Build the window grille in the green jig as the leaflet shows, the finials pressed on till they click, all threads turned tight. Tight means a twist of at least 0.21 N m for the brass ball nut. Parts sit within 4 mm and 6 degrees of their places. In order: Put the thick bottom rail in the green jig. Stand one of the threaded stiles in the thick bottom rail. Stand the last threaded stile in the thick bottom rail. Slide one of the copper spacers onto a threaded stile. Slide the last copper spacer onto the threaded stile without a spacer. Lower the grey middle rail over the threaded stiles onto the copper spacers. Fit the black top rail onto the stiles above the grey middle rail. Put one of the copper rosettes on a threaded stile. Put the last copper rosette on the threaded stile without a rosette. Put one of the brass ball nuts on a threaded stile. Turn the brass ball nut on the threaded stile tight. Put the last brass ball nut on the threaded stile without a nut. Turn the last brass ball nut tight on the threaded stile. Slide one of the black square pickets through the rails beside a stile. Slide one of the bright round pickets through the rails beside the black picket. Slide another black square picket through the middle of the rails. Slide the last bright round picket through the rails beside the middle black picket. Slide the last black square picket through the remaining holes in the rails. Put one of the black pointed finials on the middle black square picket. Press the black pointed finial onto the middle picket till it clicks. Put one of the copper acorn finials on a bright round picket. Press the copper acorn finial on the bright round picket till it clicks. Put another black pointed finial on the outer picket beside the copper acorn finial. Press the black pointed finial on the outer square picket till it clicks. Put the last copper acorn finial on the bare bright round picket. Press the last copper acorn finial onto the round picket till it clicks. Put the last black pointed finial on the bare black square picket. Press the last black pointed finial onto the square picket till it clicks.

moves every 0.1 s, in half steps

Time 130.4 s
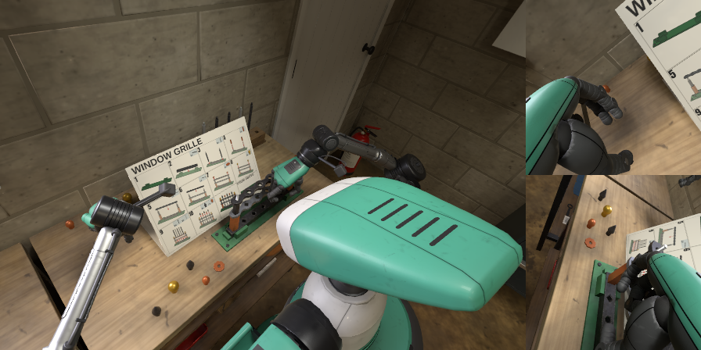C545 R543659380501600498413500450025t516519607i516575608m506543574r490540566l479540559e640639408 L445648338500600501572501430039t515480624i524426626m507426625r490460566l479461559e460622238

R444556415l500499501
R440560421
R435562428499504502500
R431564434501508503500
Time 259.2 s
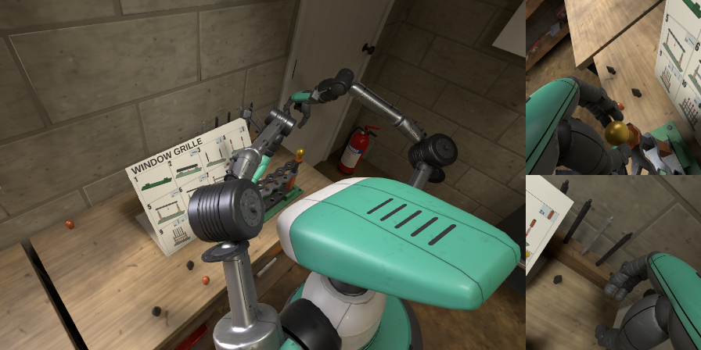C545 R552633450496600499427498569035t515522624i524572625m506572625r490540566l479539559e645611400 L510644376500600499566501575027t516473624i524431625m506432625r490457556l478458551e505588316

L498500499
hold
hold
L501502498
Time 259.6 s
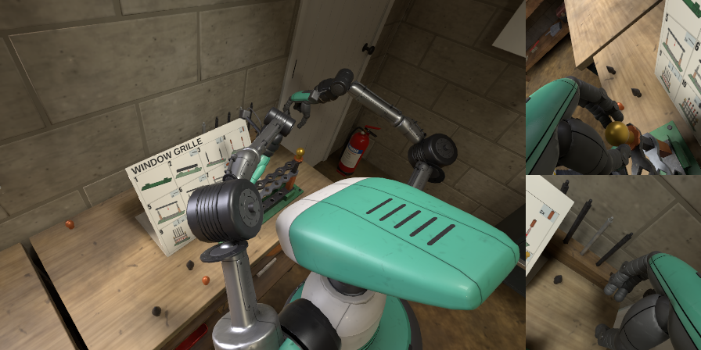C545 R552633450496600499427498569035t515522624i524572625m506572625r490540566l479539559e645611400 L510644376500600499566501575027t516473624i524432625m506432625r490457556l478458551e505588316

L500504500
hold
Lt500501500r500501501l500500501
Li500499500m500499500r500502504l500502504
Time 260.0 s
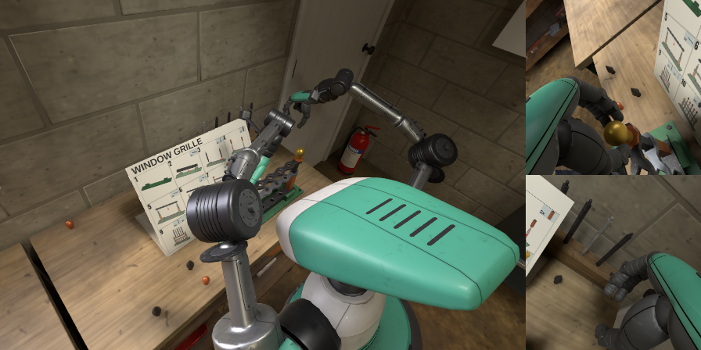C545 R552633450496600499427498569035t515522624i524572625m506572625r490540566l479539559e645611400 L510645376500600499566501575026t516473624i524432625m506432625r490457556l478458551e505588316

Lt499501501i500501500m501500500r500503509l501503508
L499498497500530500500t499501500r500502509e477502492
L501498496498572499500t500494499i500504499m500503499r500501505e440514482
L501496496501598498500t500497500i500503500m500503500r500500502l500500502e426512467
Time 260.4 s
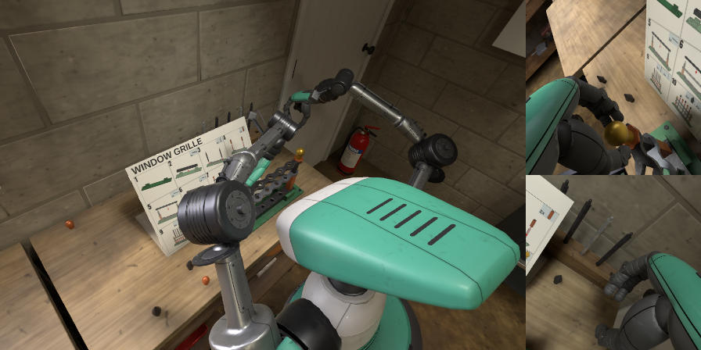C545 R552633450496600499427498569035t515522624i524572625m506572625r490540566l479539559e645611400 L510645376500600498582501557026t515473624i524433625m507433625r490460565l479461559e499589314

L499494497503604499500t500495499i500503499e444488451
L501494498503604499500t500486496i499507498m500505498r500499498l500499498
L502496497500604500500t501477492i499510497m499509496r500500497l501500497e445488434
L499496497500606500500t501477492i498511497m499510496r500500497l501499497
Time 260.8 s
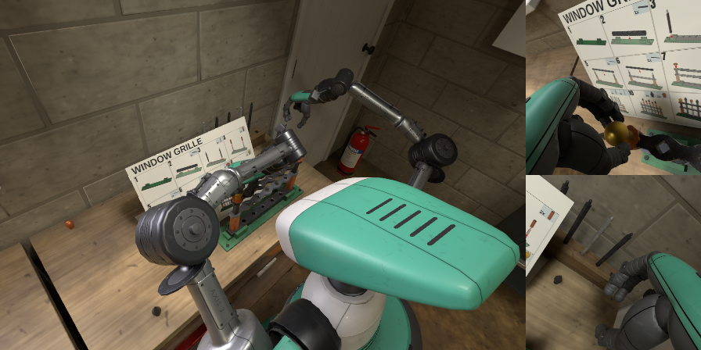C545 R552633450496600499427498569035t515522624i524572625m506572625r490540566l479539559e645611400 L510645376500600499599500485021t516470623i524435625m506434625r490459564l479461558e487588303

L499494497501606498500i498512497m500511496r500500497l501499498
L499494497501604498500t500478493r500500497l501499498
L499494497501604498500l500500498
L499494497501606498500t500479493r500500497l500500498
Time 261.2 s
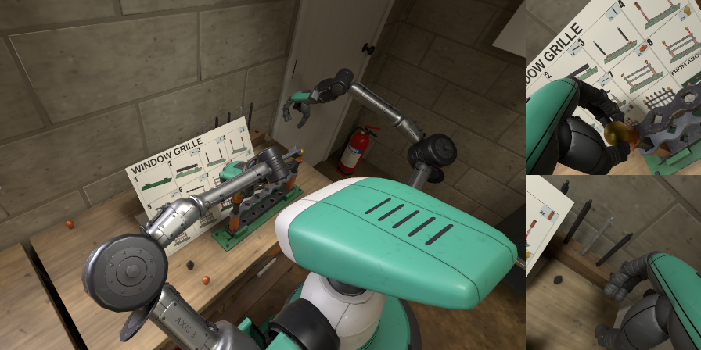C545 R552633450496600499427498569035t515522624i524572625m506572625r490540566l479539559e645611400 L510645375499600498561499421020t516470624i523435625m506434625r490460560l479460555e472595290

L498494499501606498500t500482494i499510497m499509497l500500498e440564446
L497494501502604497500t499485495i499508497m500508497r500499497l500499498
L497494501502604497500t499487496i499507498m500507497l500499498
L497494501502604497500t499489496m500506497e472566498
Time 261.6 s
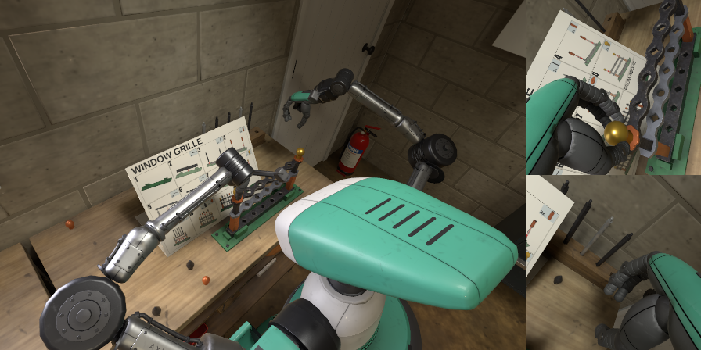C545 R552633450496600499427498569035t515522624i524572625m506572625r490540566l479539559e645611400 L510646375499600499499499400021t516470624i524435625m506434625r490459558l479459553e461609282

L499494502501604498500i499507498r500499499l500499499
L499494502499606497500t499487496m500507497
L500494500499606497500t499482494i499510497m500509496r499499499e508548560
L502494501501576496500t499478493i498512497m500511496r499499499
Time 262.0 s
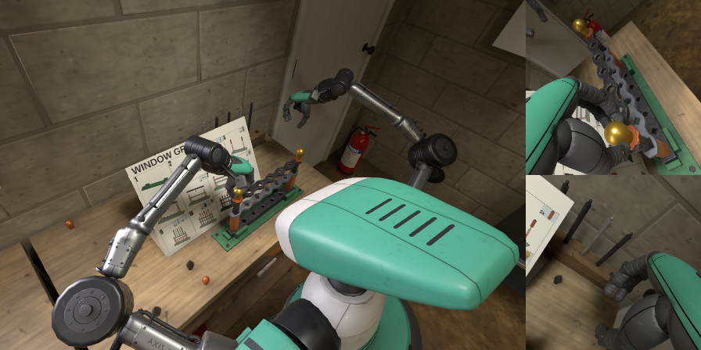C545 R552633450496600499427498569035t515522624i524572625m506572625r490540566l479539559e645611400 L509646375499600499424498435021t517470624i524435625m506434625r490458556l478458551e460621289

L503494499499536497500t499478492i498512496
Lt498477492
Lt497479493r500499500
L501494498500498500500t497482494i499510497m500509496
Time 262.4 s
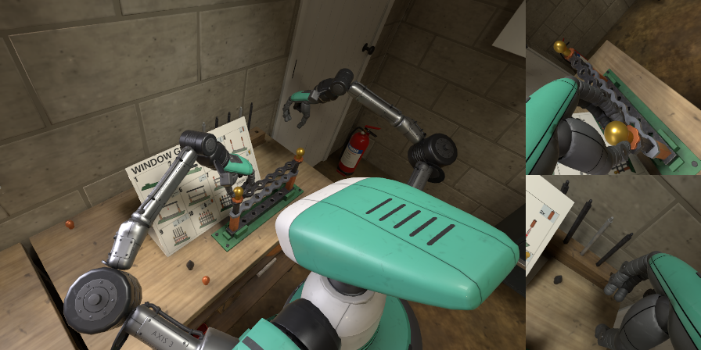C545 R552633450496600499427498569035t515522624i524572625m506572625r490540566l479539559e645611400 L509646375500600499415499447020t517470624i523435625m506435625r490457556l478458551e460623292

L501494498500470500500t499492498i500504499m500504499
L501494498499432502500t500500499i500499500m500499500r500501500e492468458
L502494497499408502500t501501500m500499500
L504496498500400500500t502501500i499498500m500499500
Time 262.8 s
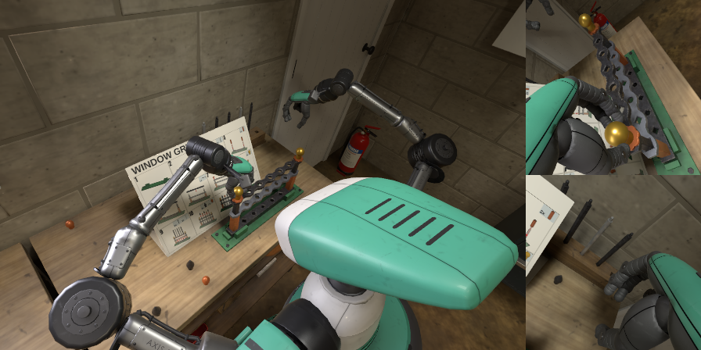C545 R552633450496600499427498569035t515522624i524572625m506572625r490540566l479539559e645611400 L509645375499600498443498418025t516472624i524433625m506433625r490458556l478458551e459617285

L503498499500400500500t501501500i499498500m500499499e512434467
L500500500500400500500t501502500i500497500m500498499
L501500498500398500500t501502500
L503500499499398502500e543432529
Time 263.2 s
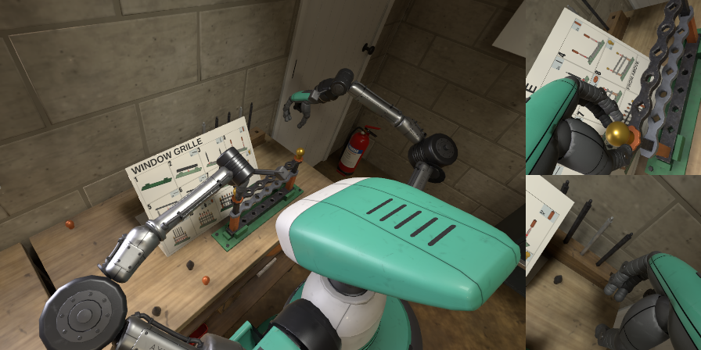C545 R552633450496600499427498569035t515522624i524572625m506572625r490540566l479539559e645611400 L510645375500600499512499401029t517474624i523430625m506430625r490458556l478458551e463604282

L503500502499398502500t499502500r500500503l501502502
L503500502499398502500t498502500r500501504l500501503e563440557
L503500499497398501500r500501507l501502505
L500500500497398501500m500499501l500501504e571460567
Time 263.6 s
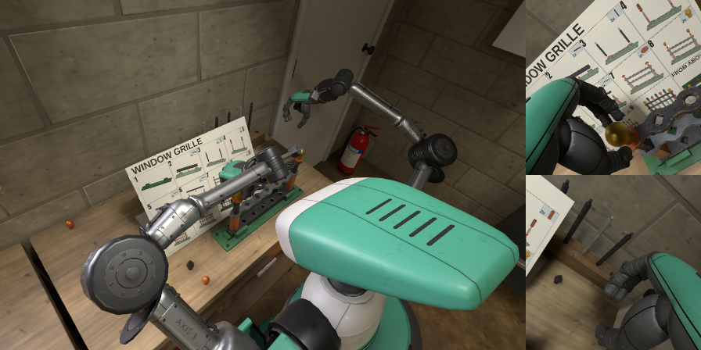C545 R552633450496600499427498569035t515522624i524572625m506572625r490540566l479539559e645611400 L510645375500600499575499434032t516476624i524430625m506430625r490459560l478460554e475592292

L502500501499426502500t499501500r500501504l500500503
L503500499499466502500i500499500r500500502l500500502
Lr500500502
Lr500500502l501500501
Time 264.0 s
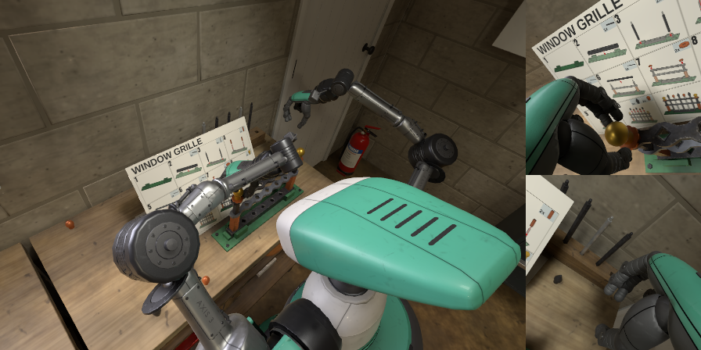C545 R552633450496600499427498569035t515522624i524572625m506572625r490540566l479539559e645611400 L510645375500600499593500462033t515477624i524429625m506429626r490460565l478460558e482589299

Li500501500m500502500l501501502
L500500500501500498500t500494501i500507500m500506500
L500498500503500499500t500490501i500510500
L498498499503500499500t500494500i500505500m500506500
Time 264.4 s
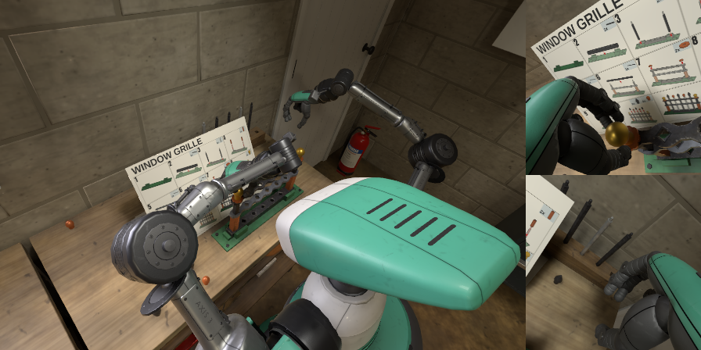C545 R552633450496600499427498569035t515522624i524572625m506572625r490540566l479539559e645611400 L510645376500600500593500462025t515473625i524434626m506433626r490460566l479461560e482589298

Lm500502499
Lt501483494i499508497m500509496r500500498l500499498
Lt503469487i498515494m499514493r500500497l500500497
Lt504463483i497519493m499518492l501500497
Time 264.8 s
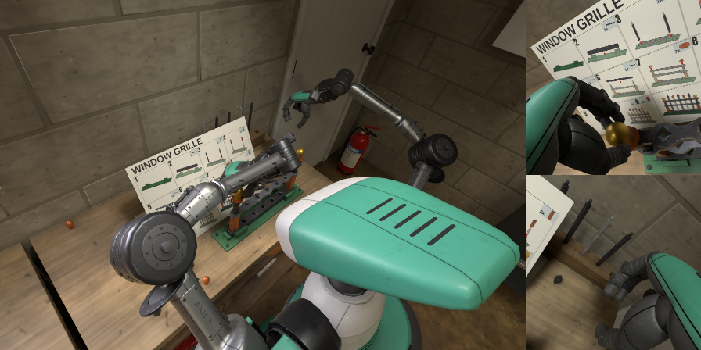C545 R552633450496600499427498569035t515522624i524572625m506572625r490540566l479539559e645611400 L510645375500600500593500462021t515471624i524435625m506435625r490460565l479461558e481589298

Lr500500497l501499497
L501494498502510501500i497519493r500500497l501499497
L501494498502526501500r500500497
L501494498500526500500i497520493m500518492r500500497l500500498
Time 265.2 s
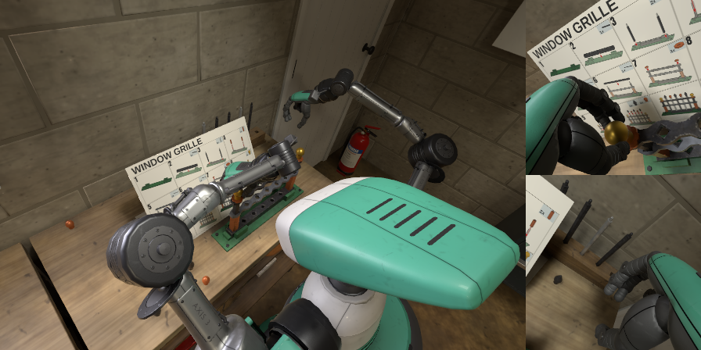C545 R552633450496600499427498569035t515522624i524572625m506572625r490540566l479539559e645611400 L510645375500600501589501455019t516469624i524435625m505435625r490460561l479460555e480590297

hold
L500494500t501466485r500499497l500500498
hold
hold
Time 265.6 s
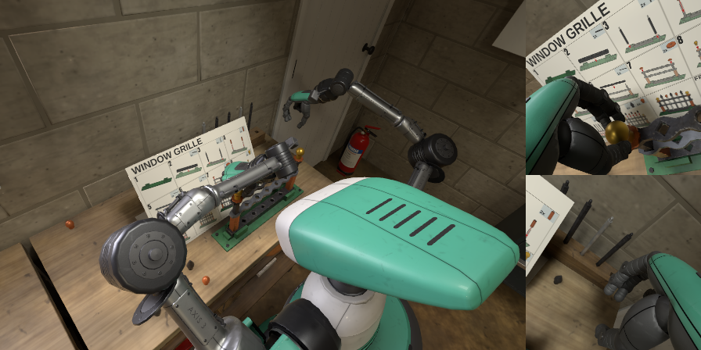C545 R552633450496600499427498569035t515522624i524572625m506572625r490540566l479539559e645611400 L509645375500600500587500450019t518470624i525435625m506436625r490459558l479460552e479590296

L500494500500508500500t500467485i496519493m499516493r500499498l500499499
L500494500500516500500
L501494498500522500500
L501494498503524499500t499467485r499498499l500499499
